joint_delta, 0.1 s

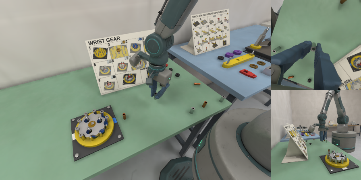R joints -7 25 130 -2 25 95, 433 46 85, 0 -1 -100, 100 7 0, 14. Torso joints 230. Camera 175 368 499, 57 -45 -69, -65 -76 -4

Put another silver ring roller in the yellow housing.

R423515455519523452494
